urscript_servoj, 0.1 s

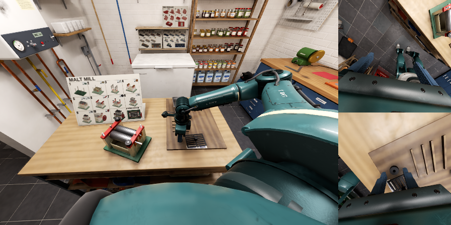R joints 82 64 -109 116 -105 69 5, 374 -284 55, -1 -1 -100, 76 -65 0, 44. L joints 128 70 -94 128 121 -107 62, 298 271 368, 0 0 -100, 0 -100 0, 110. Torso joints 489. Base. Head -32 43. Camera 100 -44 562, 62 -39 -68, -53 -85 0
servoj([1.4365, 1.1134, -1.8978, 2.0171, -1.8274, 1.2102, 0.0937]) # right
rq_move(152) # right
servoj([2.2317, 1.2222, -1.6330, 2.2274, 2.1075, -1.8669, 1.0809]) # left
rq_move(0) # left
set_torso([0.489])
set_base([0.000, 0.000, 0.0000])
set_head([-0.5559, 0.7487])

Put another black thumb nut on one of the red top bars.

servoj([1.4232, 1.1140, -1.9032, 2.0133, -1.8400, 1.1969, 0.0944]) # right
set_head([-0.5531, 0.7483])
